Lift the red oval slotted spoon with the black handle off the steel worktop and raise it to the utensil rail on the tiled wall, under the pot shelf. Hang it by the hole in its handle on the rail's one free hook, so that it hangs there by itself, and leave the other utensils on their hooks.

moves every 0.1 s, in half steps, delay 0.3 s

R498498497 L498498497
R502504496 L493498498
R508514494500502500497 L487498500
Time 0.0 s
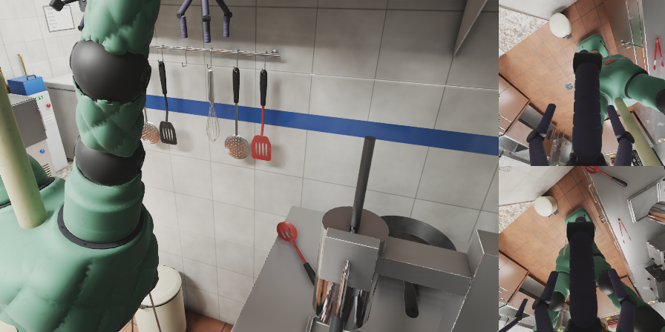C527 R473527464500600500593500464102e464480378 L405537485500600500593500463102e329477441

R522532489500504500500 L474496502
R535554484500508500496 L458496504
R549576478497510500500 L439496505
R558592474497512500497 L423498510
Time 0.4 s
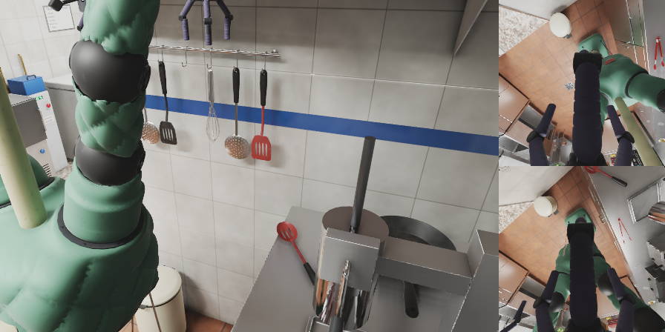C527 R474529463500600500593500463099e464480378 L404537485500600500593500463102e328477441

R564600472497514500500 L412498516
R567604470497514500497 L404498519
R568604471497514500500 L402496523
R568604471497514500497 L402496526
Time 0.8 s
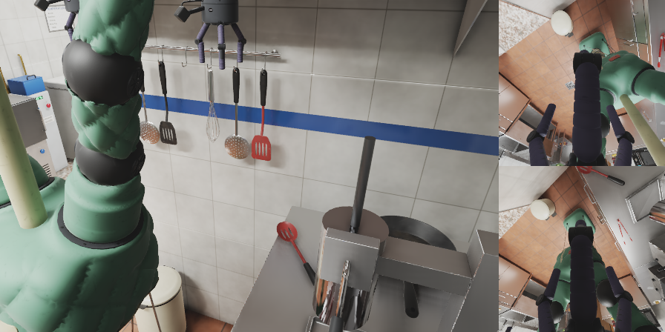C527 R483543460499600498590500457093e463481376 L393537487500600500593500463102e322478437

R568604471499514498500 L403496527
R568606471499514498497 L404498529
R568606471497512500500 L406498528
R568606471497512500497 L408496527
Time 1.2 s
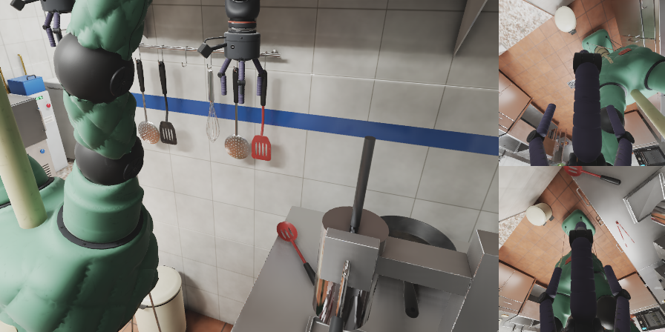C527 R495562455498600497586500450088e463481378 L377537491501600500593499463102e315480431

R570604473497514500500 L416496525
R571606472499514498497 L427496522
R571606472498514497500 L445496516
R570606470498514497500 L461496512
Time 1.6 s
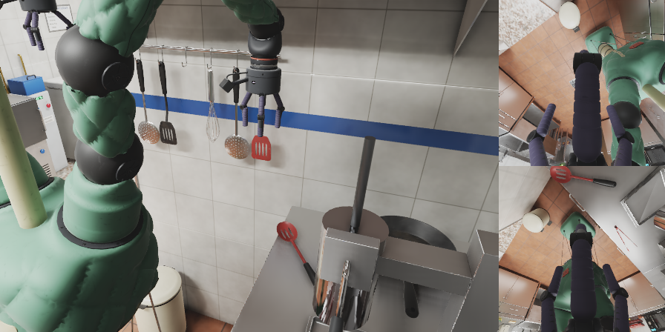C527 R507580451497600495582500443082e467483384 L361537497501600499593499463102e313481424

R568606471497514500500 L479498506
R568606471497514500495 L488498501
R570606473497512500500
R570606473498512497497
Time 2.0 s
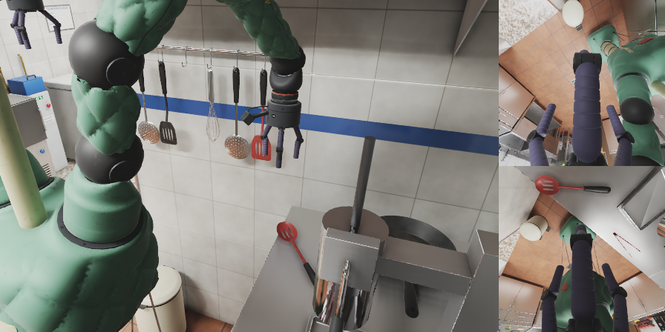C527 R520599446496600494577499436080e476488392 L352536500500600500593499463102e313480421

R565600474498512497500
R561592475499512498500
R550574480499510498500
R536554485499508498500
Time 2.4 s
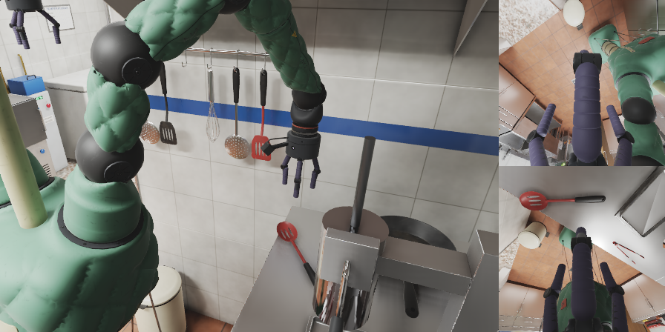C527 R532618441495600492572498430072e488497399 L351536500500600500593500463102e314480421

R520530493
R508512497
hold
hold
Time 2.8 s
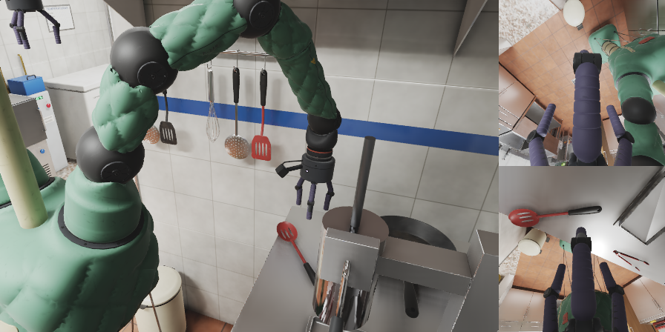C527 R540631438495600492567498426072e498506403 L351536500500600500593500463102e313480421

hold
hold
hold
hold
R496496498 L496496498
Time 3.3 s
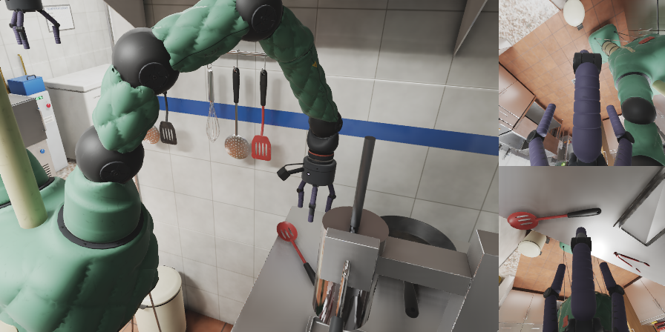C527 R541632438495600492567497426072e499507403 L351536500500600500593500463102e313480421

R495494496 L495496496
hold
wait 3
R499498498 L496500498
R499508498e501514502 L496510498e501510502
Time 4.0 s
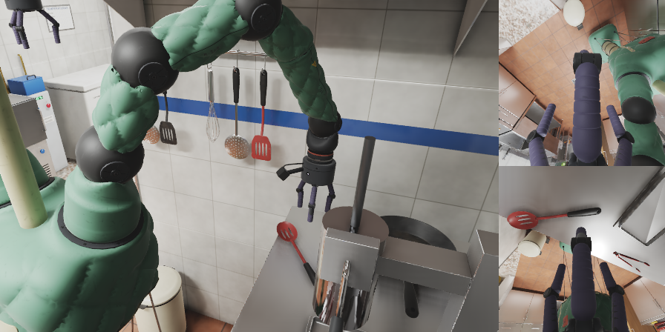C527 R541632438495600492567497426072e498507403 L351536500500600500593500463102e313480421

R499522498e501528502 L496524498e501524502
R497538500e502542503 L498538497e501540502
R497550500e505550504 L499550498e501546502
R497556500e505556504 L499556498e501548502
R498554497e504554502 L496554498e501548502
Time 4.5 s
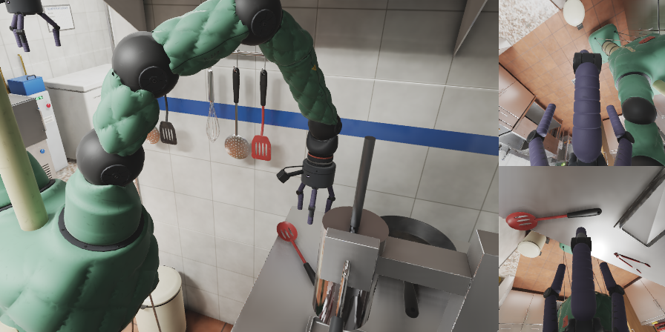C527 R541635438495600492567497426072e499509403 L351539500500600500593500463102e313482421

R498550497e501552502 L496550498e501548502
R498544497e501548502 L496544498e501548502
R499540498e501548502 L496544498e500546503
R499542498e501550502 L496544498e500550503
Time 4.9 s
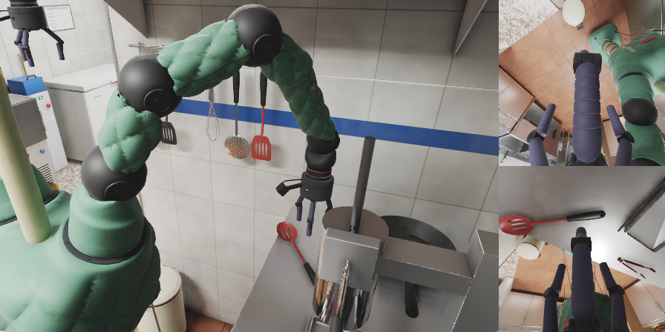C527 R541644438495600492567497426072e499518404 L351549500500600500593500463102e314490421

R497550500e501556502 L499552498e500554503
R497554500e501558502 L499554498e501556502
R497552500e501556502 L498552497e501554502
R499548498e501554502 L496550498e501552502
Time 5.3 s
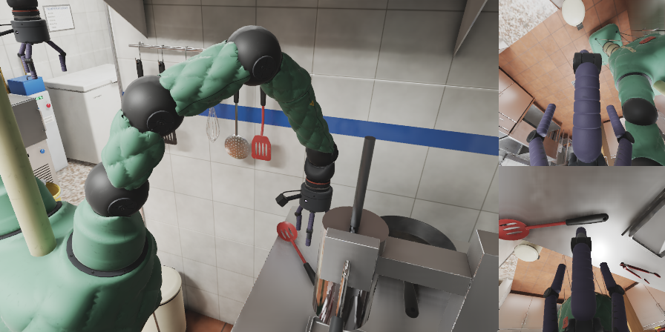C527 R541653438495600492567497426072e499526403 L351557500500600500593500463102e313498421

R499546498e501552502 L496548498e501552502
R499548498e501554502 L497550500e501552502
R497546500e500552500 L499548498e501552502
R496540498e497548500 L498542497e500550503
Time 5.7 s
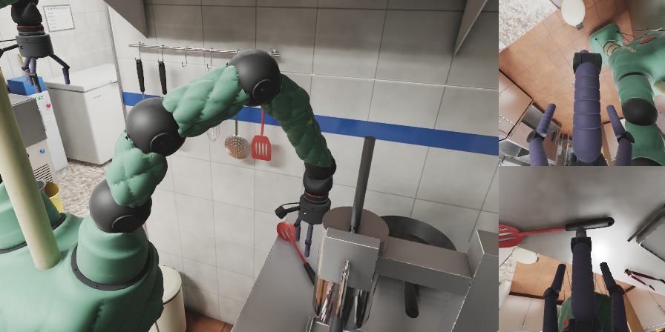C527 R541661438495600492567497426072e499536404 L351566500500600500593500463102e313508421

R496528498e496538498 L498528497e500544503
R499512498
hold
hold
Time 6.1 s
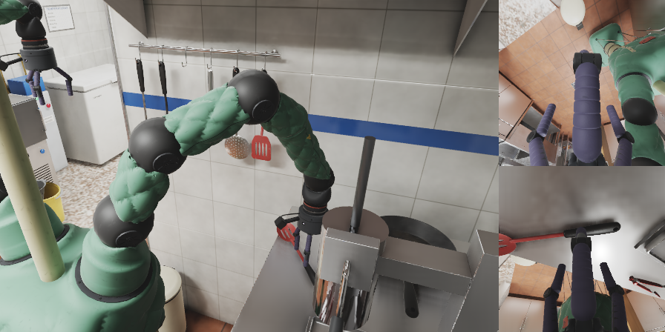C527 R541670438495600492567497426072e499544403 L351575500500600500593500464102e314517421

hold
hold
hold
hold
R499504498
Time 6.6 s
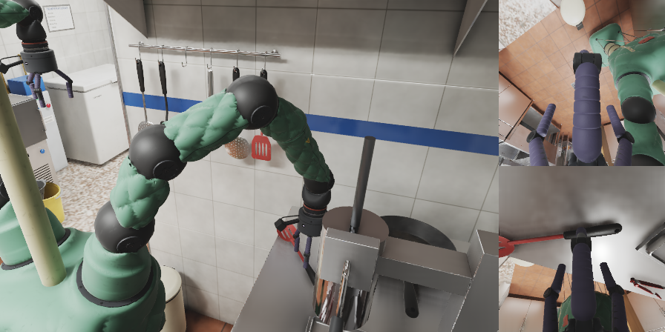C527 R541671438495600492567497426072e499547403 L351576500500600500593500463102e313520421

R499512498
R502526499
R504536499500498500500
R506542498
R506542498
R503540498
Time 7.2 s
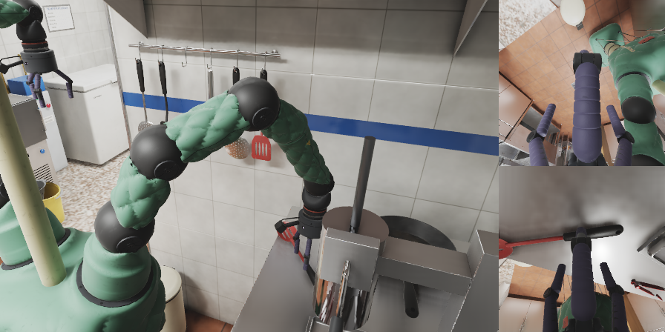C527 R541674438495600492567497426072e500548404 L351576500500600500593500463102e313520421

R502534499
R497524500
R497514500
R497506500
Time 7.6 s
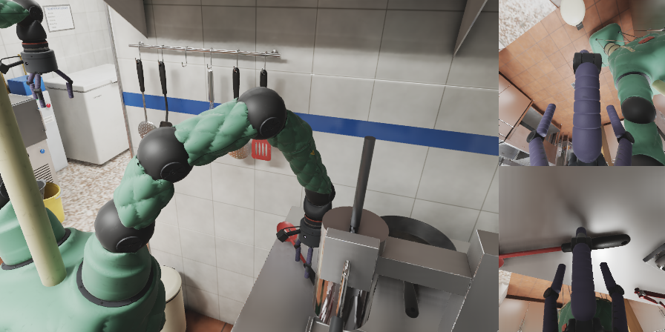C527 R542682438495600492568497427072e503554406 L351576500500600500593500463102e313520421

hold
R499498498
hold
hold
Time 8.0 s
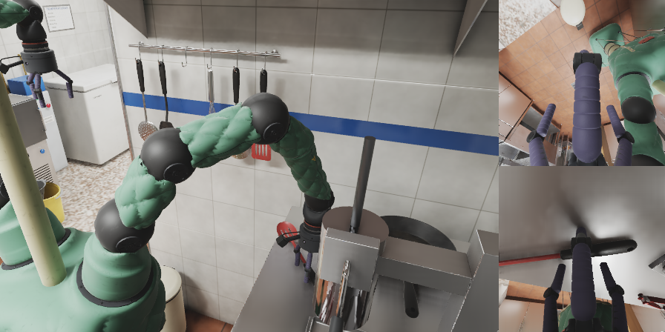C527 R542685438495600492568497427072e505556407 L351576500500600500593500463102e313520421

R499496498500500500460
R499496498500500500460
R499496498500500500460
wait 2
R497498500500500500460
R497498500500500500460
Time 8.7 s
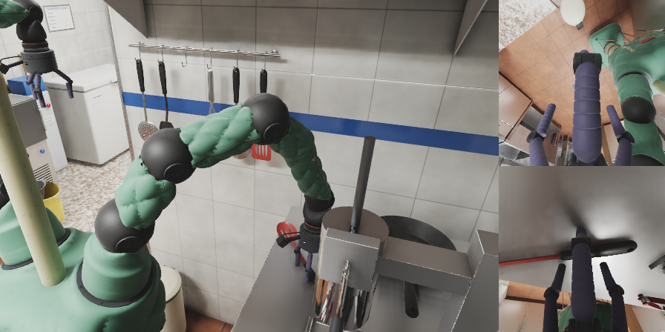C527 R542686438495600492568497427071e505556406 L351576500500600500593500463102e313520421

R497498500500500500490
R497498500500500500490
R497498500500500500490
hold
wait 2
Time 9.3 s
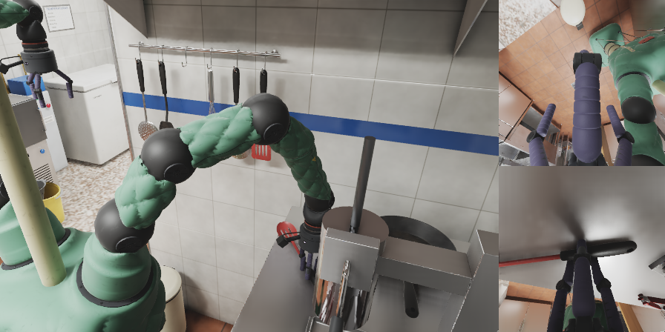C527 R542686438495600491568497426032e505556407 L351576500500600500593500463102e313520421

hold
R498490497
R498478497500498500500
R499458498502494499500
R498440501502490499500
R494420502504482499500
R489406506507474500500
R480400513509468498500
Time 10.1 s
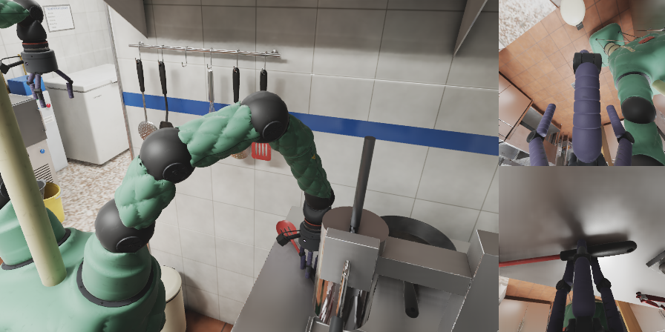C527 R542683438495600491569497427032e504554406 L351576500500600500593500463102e313520421

R468404521510462497500
R457414532512458496500
R446424541514456495500
R436432548514456492500
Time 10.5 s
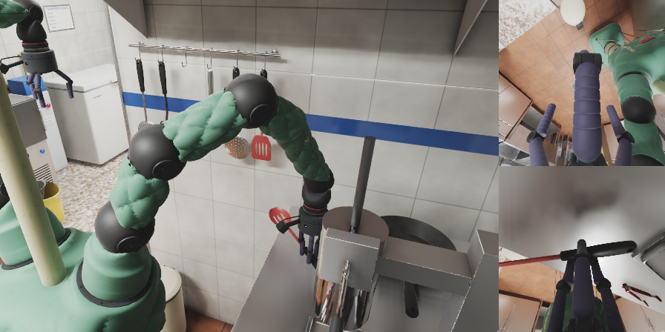C527 R541669439497600494578499438032e497545402 L351576500500600500593500463102e313520421

R430434553516458491500
R428436554516458491500
R428438554516456491500
R428438554514456489500
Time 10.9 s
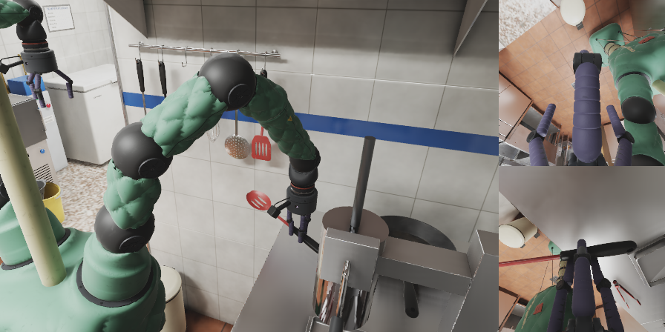C527 R533655446502600501591499460032e487535398 L351576500500600500593500463102e313520421

R428438554515456486500
R428438554515458486500
R428436554514458485500
R428434554514458485500
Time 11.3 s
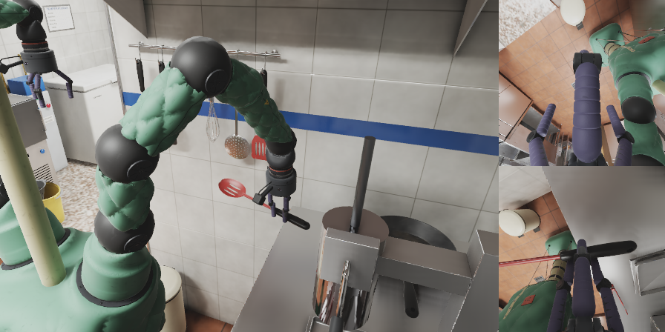C527 R520645455507599511599495484032e477529393 L351576500500600500593500463102e313520421

R428434554512458483500
R428432554512458483500
R428432554510458483500
R428430554510458480500
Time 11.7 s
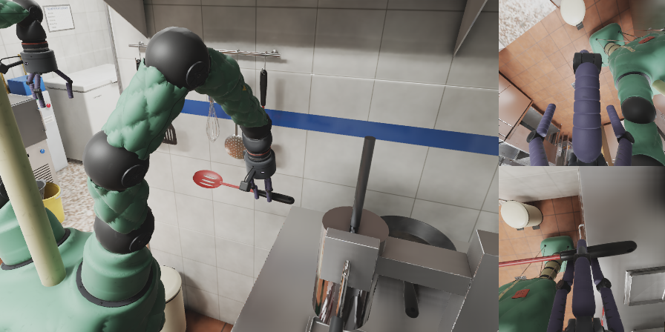C527 R508634465512597521598485509032e469525388 L351576500500600500593500463102e313520421

R428430554509460478500
R428430554509460478500
R430430553509460478500
R431428554508460477500
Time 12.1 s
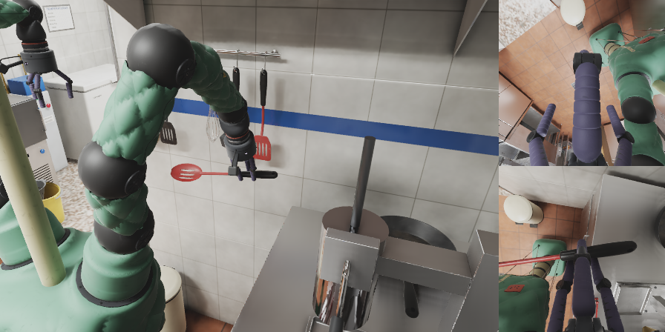C527 R497624473516594529592475529032e464523382 L351576500500600500593500463102e313520421

R429430555509462476500
R427430557508462474500
R425430561507462472500
R425430563506462471500
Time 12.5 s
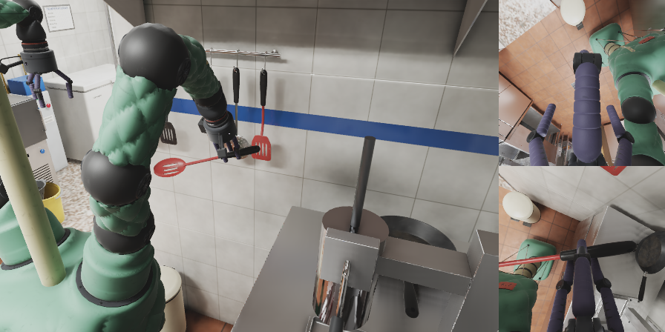C527 R484611484522589539576459551032e463523380 L350576500500600500593500463102e313520421

R425430566506464471500
R424430569504464472500
R423430570504464472500
R421430571501464472500
